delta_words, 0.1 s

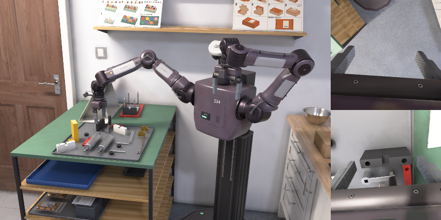R -388 708 1876, 1 100 1, 21 -1 98, 110. L 271 395 1376, 0 100 0, 70 0 -72, 110. Base. Camera 779, 1 33 95, 100 -2 0

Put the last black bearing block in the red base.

R down 11 near 1 tipaway 0 L right 0 tipaway 0 B500500500
